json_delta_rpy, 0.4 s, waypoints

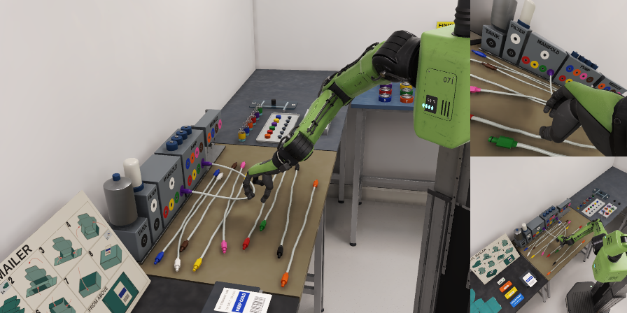R 326 -453 930, 12 -7 -99, 44 -89 12, 27, tips 15 26 124, 24 68 125, 6 67 125, -10 40 66. Base. Camera 1090 663 1720, -48 -77 -43, -83 55 -6

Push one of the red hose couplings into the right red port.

{"arm": {"position": {"x": -1.0, "y": -0.6, "z": 0.3}, "rotation": {"roll": 0.0, "pitch": -0.1, "yaw": 0.0}, "thumb": {"thumb_x": 0.1, "thumb_y": -0.7, "thumb_z": 0.1}, "index": {"index_x": 0.0, "index_y": -0.6, "index_z": 0.1}, "middle": {"middle_x": 0.0, "middle_y": 0.4, "middle_z": 0.0}, "ring": {"ring_x": 0.0, "ring_y": -0.3, "ring_z": -0.3}}, "base": {"forward": -15.9, "left": -1.4, "turn_left": 10.7}}
